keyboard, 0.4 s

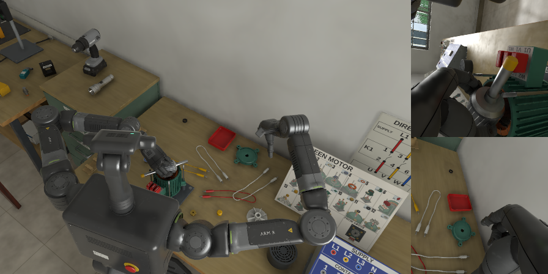R 267 875 755, 0 100 0, -27 0 96, 70, tips 15 -12 123, 16 101 125, 6 44 74, -10 40 66, -22 39 60. L -108 1033 742, 50 83 24, -44 0 90, 50, tips 18 -15 125, 25 -80 125, 7 -80 125, -10 -43 56, -22 -42 51. Base. Camera 1225, 4 75 66, 100 -5 0

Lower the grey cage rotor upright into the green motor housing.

L> a1 r22 x15
